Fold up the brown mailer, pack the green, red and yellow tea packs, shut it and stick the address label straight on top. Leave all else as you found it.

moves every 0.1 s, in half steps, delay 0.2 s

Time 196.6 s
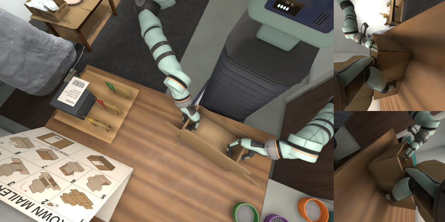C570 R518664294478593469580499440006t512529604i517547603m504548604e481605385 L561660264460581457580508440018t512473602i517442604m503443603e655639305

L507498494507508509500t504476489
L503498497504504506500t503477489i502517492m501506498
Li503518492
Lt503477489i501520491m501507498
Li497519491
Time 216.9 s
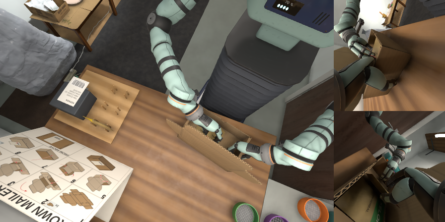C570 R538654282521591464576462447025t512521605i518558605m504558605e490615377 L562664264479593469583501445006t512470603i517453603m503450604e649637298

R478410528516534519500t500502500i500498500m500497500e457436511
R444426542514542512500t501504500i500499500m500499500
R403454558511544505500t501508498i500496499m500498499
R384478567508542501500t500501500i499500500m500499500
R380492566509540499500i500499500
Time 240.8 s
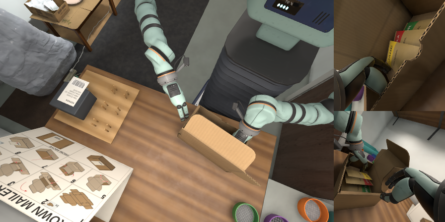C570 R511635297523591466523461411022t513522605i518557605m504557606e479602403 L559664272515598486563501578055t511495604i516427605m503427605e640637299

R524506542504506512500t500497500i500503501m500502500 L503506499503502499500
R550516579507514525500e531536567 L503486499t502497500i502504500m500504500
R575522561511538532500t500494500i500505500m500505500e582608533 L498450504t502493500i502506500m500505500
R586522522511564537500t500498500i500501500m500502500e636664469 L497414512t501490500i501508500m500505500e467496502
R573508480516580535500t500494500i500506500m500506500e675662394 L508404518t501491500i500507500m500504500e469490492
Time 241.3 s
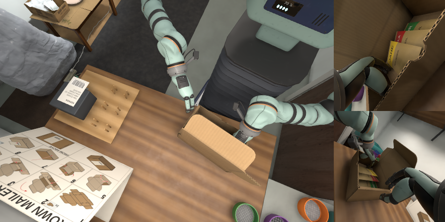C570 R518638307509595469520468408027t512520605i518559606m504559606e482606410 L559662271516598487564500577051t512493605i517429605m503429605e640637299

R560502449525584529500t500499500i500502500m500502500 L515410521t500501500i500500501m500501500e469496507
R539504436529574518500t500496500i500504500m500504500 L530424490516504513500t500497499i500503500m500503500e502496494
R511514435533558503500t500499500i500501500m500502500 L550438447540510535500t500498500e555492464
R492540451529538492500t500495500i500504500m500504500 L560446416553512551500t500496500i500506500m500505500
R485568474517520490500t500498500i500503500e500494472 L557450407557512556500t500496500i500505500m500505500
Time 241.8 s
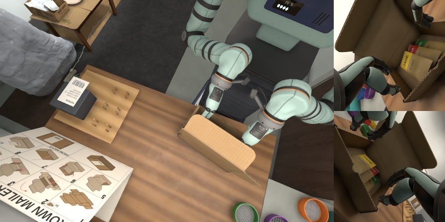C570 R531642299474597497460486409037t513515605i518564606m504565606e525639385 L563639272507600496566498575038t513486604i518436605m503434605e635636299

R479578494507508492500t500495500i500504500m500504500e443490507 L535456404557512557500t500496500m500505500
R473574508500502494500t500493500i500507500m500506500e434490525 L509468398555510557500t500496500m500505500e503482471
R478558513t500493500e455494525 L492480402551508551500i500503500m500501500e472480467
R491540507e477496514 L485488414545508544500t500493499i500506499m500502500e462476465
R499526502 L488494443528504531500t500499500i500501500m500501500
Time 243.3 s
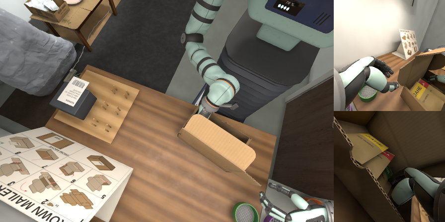C570 R526664295482598510447499415055t511506604i516573605m503573606e523638379 L568627237450562561578500563023t513478604i518443605m503442605e642628283

Rt505498501i504502501 L493520538491506496500i500501500m500501500
Ri504502501 L522508558474514494500e526524537
Ri504502501 L528502563459522494500e530524538
R501520503i504503500 L519504555451528498500e519520534
Rt505498500 L504506549441534502500e507520535
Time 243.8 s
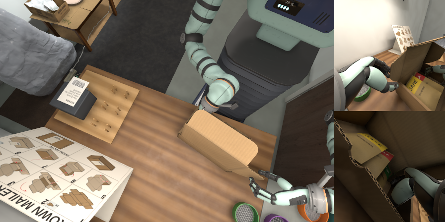C570 R525663295482598510447498415055t512505605i517572605m503573606e523638379 L566634248456571555582506557023t513478604i518442605m503443605e642632290

Ri505503501 L494506547426542507500e500522543
Ri505503501 L486504540426542511500i500502500e500516537
L480500529442536511500e514506514
Rt505498500i505504500 L477498521451532508500e509502506
L475498518453530509500i501500500
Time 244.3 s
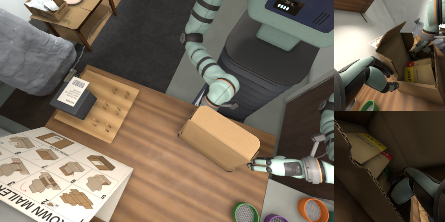C570 R525663295482598509447498415055t512505605i518573606m503573606e523638379 L566636259464592516593534514022t513478605i517444605m503443605e645638300

Rt505497500 L467498517439534512500i501499500e502502505
L455496516417544514500i500499500e503500499
Ri505504500 L449494508416540509500e487502501
Ri505504500 L447494498431524505500t500499500i500499500e486496492
Rt505497500i505504500 L451496489445512502500e492492484
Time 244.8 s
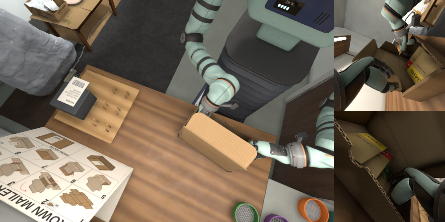C570 R525663295482598509447498415055t512506604i518573605m503573606e523638379 L557635262453585474585535460021t513479605i518444605m503445605e646638302

L460498482456508502500m500497501e487496490
Ri504505500 L470500484469506502500
L481500488481502503500
Rt505496500 L492500493
Lm500497502
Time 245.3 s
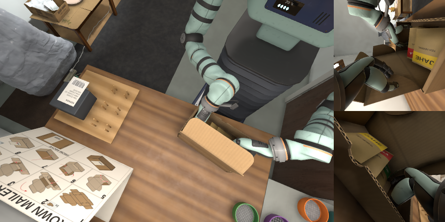C570 R525663295482598510447498415055t513506604i518573605m503573606e523638379 L546634258447566447579515441021t513478605i518444605m503444605e642637300

L497500497m500496502
hold
hold
Rt504495500
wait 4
Rt504494500 L515500506518498499500
Ri503504500 L542498519545494495500m500497500
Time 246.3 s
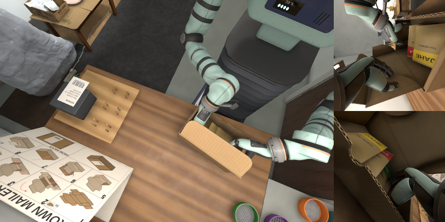C570 R525663295482598510447498415055t513506604i518574605m503573606e523638379 L546634258447565446579515441021t513478605i518444605m504443606e641637300

L556498516569482494500
L558500500588470490500e529494488
Ri503505500 L556500484597460490500e526490483
L554500468596452492500m500501500e530488480
Rt504494500 L541500469569462494500m500502500e524492484
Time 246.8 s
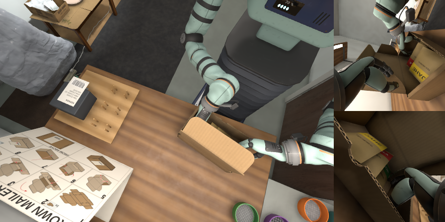C570 R525663295482598510447499415055t513506604i518573605m503573606e523638379 L557635262455586476587535464023t513478605i518443605m504441606e648637298

L519498484531484498500
Lm500502500
L497498501501500498500
hold
L498498499500500500500
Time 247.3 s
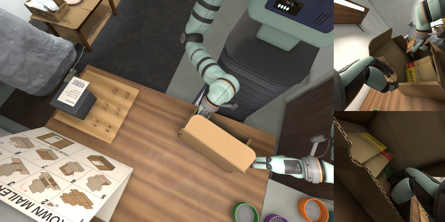C570 R525663295482598510447499415055t513505604i518573605m503573606e523638379 L566635258461591511592539506022t513478605i518443605m504443606e652635295

Lt500501500
R501512503 L508466507505488493500t500506500i500494500m500494500
R502496501t503495500i503504501m500499500 L520414519515468480500t500512500i500488500m500488500e520474456
R510470497t500501500i501500500e502496484 L510382523521456474500t500513500i500487500m500487500e503446417
R518438492503498503500t498518499i499488499m500495499e507492466 L481372520524452473500e469414386
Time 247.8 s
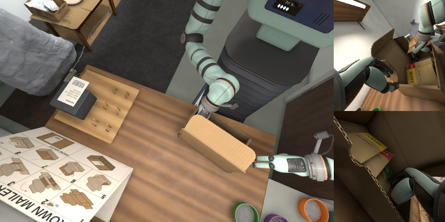C570 R525663295482598510447499415059t515502605i518574605m503573606e523638379 L567629259464593512593534514028t513481605i518440605m504440606e653634294

R524418499501496507500t499532496i498478498m500491498e521494465 L442390515525450471500e428392380
R527410509496492509500t502538490i498475495m500487497e527500476 L406420509525448471500e390384399
R524426527487466512500t499495501i499502501m500499501e472496515 L381454506525450471500e368396436
R521452549479430515500t498487503i500507502m500499502e385474566 L370482506522452472500e362414474
R507478557478416511500t498478504i500514502m500506501 L389496507515462480500
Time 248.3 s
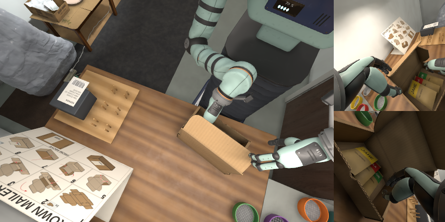C570 R531645295477597507453495412011t515534600i517553603m504562603e527637373 L553603262483596521581501559050t513492605i518430605m504430606e640611267

R489496547484424502500t499488501m500504500 L426500507509476489500
R481502536487432495500t500493500 L453500505507484492500
R480502529488434493500t501500500i500499500m500498500 L463502500509484495500
R472508526489430489500t500496500i500503500m500503500 L474502500506488496500
R465518522490424483500
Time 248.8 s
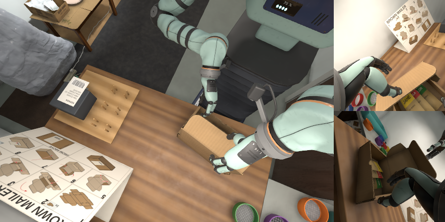C570 R530641305477594475514478403044t513512605i517567605m503568605e493622395 L532602263492596529561482577050t513492605i518429605m504429606e614594264

R463514517491436479500
R468504509497464481500
R488504504502478484500
R492506503503484486500
R490508503503488486500
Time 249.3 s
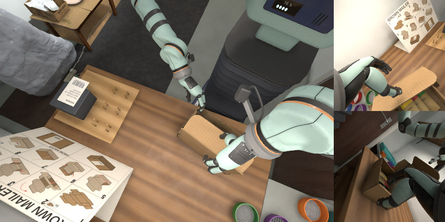C570 R523645310510593463560465428050t513508605i517570605m503571605e473588402 L528603263493595531557479580050t513492605i518429605m504429606e610592265

R481506505505490489500e503380385
R475502509506488491500
R484502508507488494500
hold
R501498503
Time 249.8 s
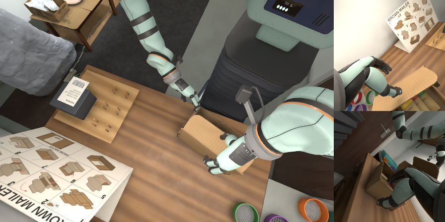C570 R519647311524592468564460434050t513508605i517570605m503571605e471560379 L528603263493595531557479579050t513492605i518429605m504429606e610592265

R504496502500498500500
R504498502
hold
hold
hold
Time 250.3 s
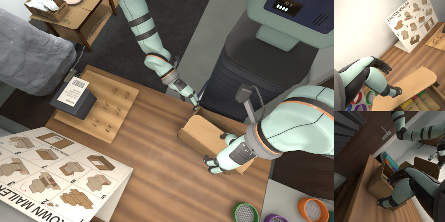C570 R519648311525592470565461435050t513508605i517570605m503571605e472558376 L528603263493595531557479579050t513492605i518429605m504429606e610592265

L504496502
R504496502 L506494500
R506496502
hold
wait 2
R503508497500506500500 L497514497500506500500
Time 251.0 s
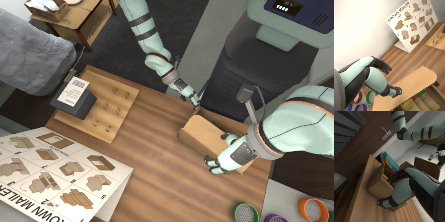C570 R519648312525592470565461435050t513508605i517570605m503571605e472558376 L528602263493595531557479579050t513492605i518429605m504429606e610592265

R506516496500510500500 L491530494500510500500
R505512498 L496530500
R502504501 L506522511
R502502501 L525524529505500498500
Ri500499500 L538530544509500495500e522530505
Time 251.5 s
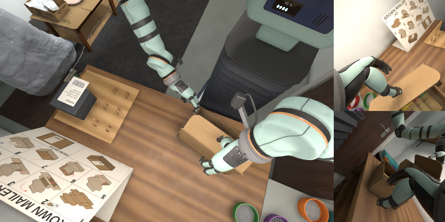C570 R520650311524592469562461432051t513508605i517571605m503571605e471562378 L527608263494595531560479577050t513492605i518429605m504429606e610595266

L535536540510500491500e519530508
Ri501498500 L528540531510500491500t499499500i500501500
L524540527507500494500t500495500i500503500m500502500
Ri501497500 L523540524503500499500t500492499i500505500m500503499
L521538522496500505500t500490499i500506500m500504499
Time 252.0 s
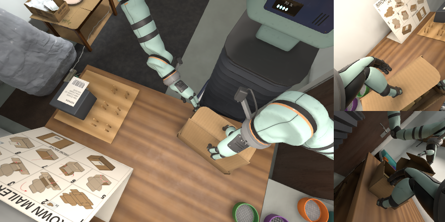C570 R520650311524592469562460432051t512508605i517572605m503571605e471562378 L534617272499593537559470575050t513492605i518429605m504429606e616602267

L520536521488500508500t499494500i500503500m500502500
L515524517482502508500
L511514515479502509500
R502490501i500496501 L517522522469502518500
R499478502 L527534530458500530500
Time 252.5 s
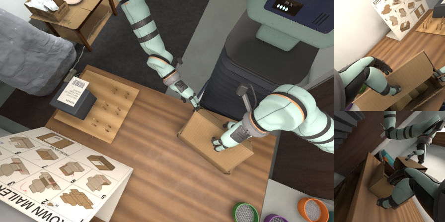C570 R520650311524592468562460432051t512508605i518572605m503570605e471562378 L539626278495596529560480577041t514487604i518435605m504433605e622611271

R494472510i500499500 L531542534453500537500
R486474518i500502500 L530546534453500537500t500493499i500504499m500504499
R482476518 L522542526461500532500m500505499
R481480514 L516536519471500525500i500504500
R486488507 L511532515478500517500
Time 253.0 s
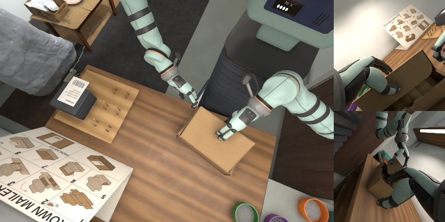C570 R518646313524592469562461432050t512508605i518569606m503571605e471557381 L544635284470595495560523577041t514487605i518435605m504431605e637623278

L510526513485500509500t500495500i500502500m500504500
L507518516487492495500t500498500i500501500m500501500
L503512519489484480500t501500500i500500499m500500499e463530543
L504510517507488473500t501500500i500499500m500500499e463524539
L506508511525498471500i500501500e476514527
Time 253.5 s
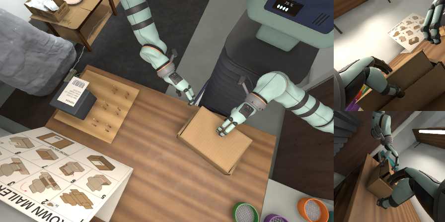C570 R515643315524592469562461432050t512508605i518570606m503571605e471554382 L547643288463589474554544572043t513488605i518434605m504430606e643628283

L508508507530502473500t500501500i500499500m500499501e481510520
L509508506529502477500t500503500i500498500m500498501e480508518
L506506502523502481500t499509500i500491500m500493500
L504504502516502487500m500493500
L503502503509500493500m500494500
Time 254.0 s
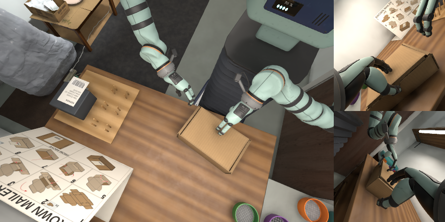C570 R515643315524592469562461432050t512508605i518570606m503571605e471554382 L548647291486599493560514578047t514489605i518432605m504426606e637632291

L502502501m499495500
hold
L503502499
Lm500499500
hold
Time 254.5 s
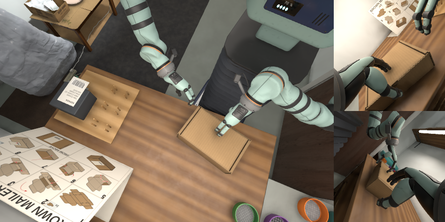C570 R515643315524592469562461432050t512508605i518570606m503571605e471554382 L549647291491600499561507579061t513497605i518425605m503420605e635633293

R497494501499504502500t500502500i500499500m500498500 L502496501t500498500i500503500m500501500
R465478507492524503500t500508500i500494500m500492500 L502486501t500496500i500505500m500505500
R426462513486544503500t500512500i500490500m500488500 L503472499500504500500t500494500i500507500m500507500
R401462520485546500500t500511500i500489500m500489500 L503468482496530498500t500489500i500510500m500512500
R388472520484536496500t500503499i500496499m500499500 L503470460491558494500t500489500i500506500m500512500
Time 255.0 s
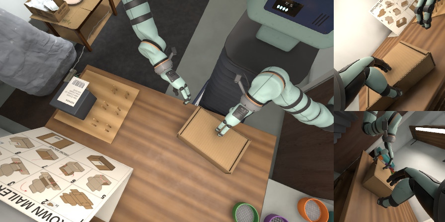C570 R509640315519591463554459426042t512512605i518567606m503566605e470554388 L549646291491600499562506579056t513494605i518428605m503423605e634633293

R383482513485528494500t501514497i499489498m500495499 L505472444490572494500i500505500m500512500
R381490510486522492500t500502500i500497500m500498500 L505472439491576494500t500497500i500504500m500505500
R379492511485520490500t501507499i500494499m500496499 L504472441491576494500t500501500i499500500m500499500
R377492515485520490500t500496501i500502500m500499500 L503474445491576494500t500496499i500503500m500501500
R378494518485522490500t500498501 L501478444491576494500t500499500i500501500
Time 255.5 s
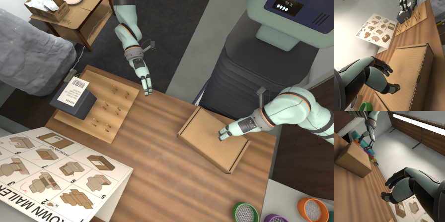C570 R477635319510584447528446421019t513524604i518555605m503557605e471554405 L549639279495600495595506532033t513483605i518438605m503437605e642619273

R381496521484522491500e495528481 L497482443493576497500t500498500m500501500
R385502529479526494500e495538481 L495488442493574497500t500494499i500504499m500502499
R389510539473532498500 L494492446493566497500t500499500i500501500m500501500
R398520554465538501500 L498494467494542498500t500501500
R406528568461542506500 L502496490
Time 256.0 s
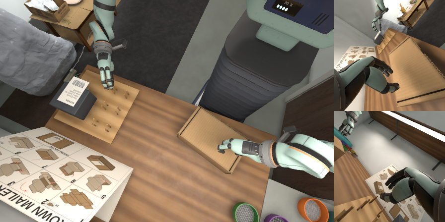C570 R443634325505573432507431428022t513522605i517557605m503556605e470560402 L548635264495599490593501463027t513479604i518440605m503439605e645601261

R413532571460544508500
R424532564463542507500 L504496502500500500500
R441536550469536507500
R457536537476528505500
R479524520486518503500
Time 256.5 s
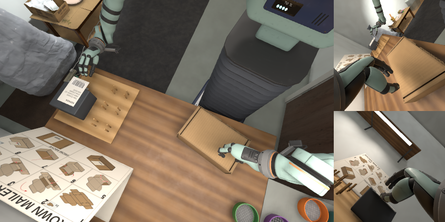C570 R417642341475546415488411456022t513522605i517557605m503556605e472584402 L548635261494599490587500451029t513481604i518440605m503439605e642599259

L502498501
R504498502
hold
R503496497t500501500
R497496480500502500500t500504499
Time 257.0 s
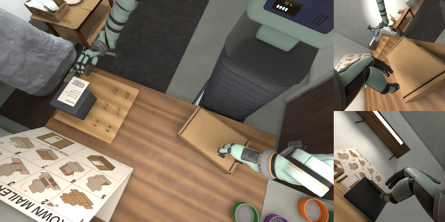C570 R413646345465538414486407465022t513522605i517557605m503556605e477598400 L548635261494599490587500451029t513481604i518440605m503439605e642599259

R490496461t500502500
R486498455500502500500i500501500m500501500
R488496461t500504499i500498500m500499500
R495494476t500508498i500496500m500498500
Ri500496499
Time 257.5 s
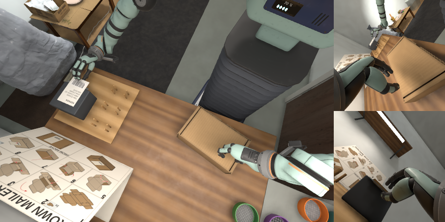C570 R410646337464538415485407465020t513525605i518557605m503557605e479602394 L548635261494599490587500451029t513481604i518440605m503439605e642599259

Rt500497501i500498501
Rt500498501i500500501
Rt500496501
Rt500503501i500495500m500496501
Ri500494500
Rt500504500i500494500m500495500
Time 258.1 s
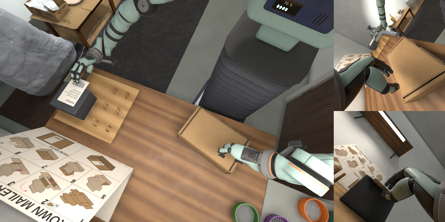C570 R409646335464538415485407465014t513528604i517554606m504554605e480605391 L548635261494599490587500451029t513481604i518440605m503439605e642599259

Rt500506500i500493500m500494500
Ri500493500m500494500
Rt500505500m500495500
Rt500502499m500499499
Rt500507497i500494498m500499498
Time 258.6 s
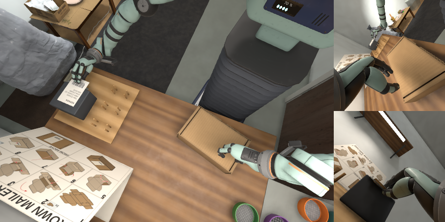C570 R409646335464538415485407465001t513533605i518546607m503547606e480605391 L548635261494599490587500451029t513481604i518440605m503439605e642599259

Rt501511496i499492497m500498498
hold
Rt501509497
R504496502i500494498m500499500
R504492506
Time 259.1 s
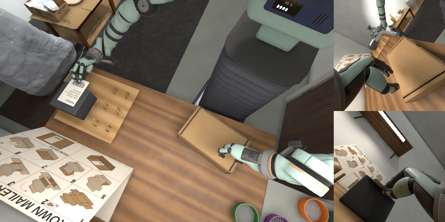C570 R409646335464537415485407466000t513534605i517544606m503545604e480605391 L548635261494599490587500451029t513481604i518440605m503439605e642599259

R507484509
R508470516e471444523
R513452522499500502500
R518418520497500503500
R526390511495498502500m500497498
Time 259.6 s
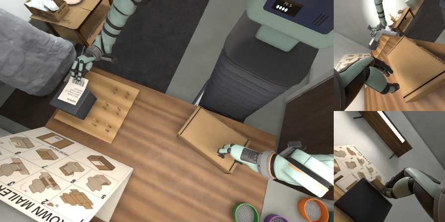C570 R409642337464538415485407466000t513534604i518542605m503545605e476598395 L548635261494599490587500451029t513481604i518440605m503439605e642599259

R558402500500492500500
R598434488510486497500
R620456482512484496500
R627468480512484496500e510436539
R627476478515482495500
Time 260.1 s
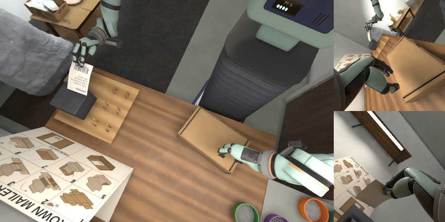C570 R422623338466539414486408463000t512534604i518542605m503545604e472569411 L548635261494599490587500451029t513481604i518440605m503439605e642599259

R628478476515482495500
R627480469512484496500
R628484461510484496500
R624488451
R619492440500494500500
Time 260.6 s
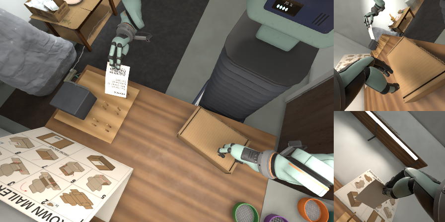C570 R460617331480552417488415449000t512534604i518542605m503545604e476555421 L548635261494599490587500451029t513481604i518440605m503439605e642599259

R614496432497496501500e476538436
R609498428497498501500
R610500426497498501500
R611500428496498500500
R610502430495500502500
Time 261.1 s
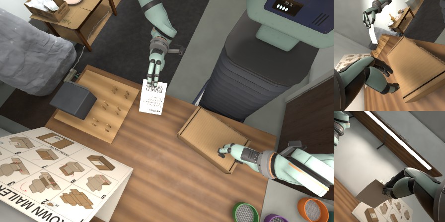C570 R491617313482552417489415449000t512534604i518542605m503545604e471562409 L548635261494599490587500451029t513481604i518440605m503439605e642599259

R609508434492504503500e512592390
R601514444484518507500
R593518451478534511500
R591524457474542511500
R589528463473542513500
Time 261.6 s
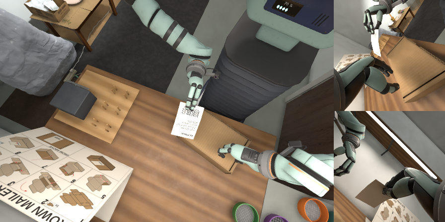C570 R519619295473543414488410458000t512534604i518542605m503545604e474588382 L548635261494599490587500451029t513481604i518440605m503439605e642599259

R579524470476538512500t503509497i499497499
R564518476479530509500e616582469
R536510486489518506500
R512504496
R501500503499500502500
